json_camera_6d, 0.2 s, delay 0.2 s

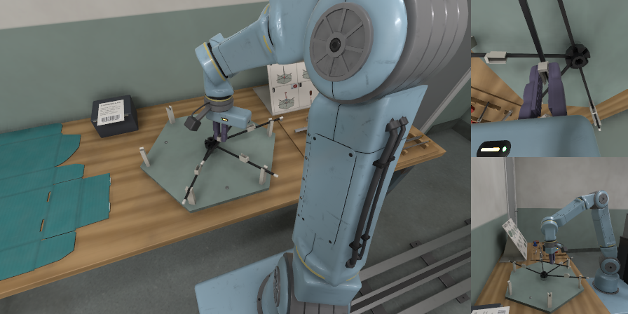R -43 -57 601, -4 74 67, -92 -29 26, 9. Base. Camera 1268, 0 -66 -75
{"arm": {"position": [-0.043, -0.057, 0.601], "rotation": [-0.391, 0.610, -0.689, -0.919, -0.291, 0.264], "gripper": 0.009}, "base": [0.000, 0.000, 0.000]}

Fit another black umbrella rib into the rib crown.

{"arm": {"position": [-0.130, -0.058, 0.603], "rotation": [-0.777, 0.359, -0.518, -0.618, -0.591, 0.518], "gripper": 0.000}, "base": [0.000, 0.000, 0.000]}
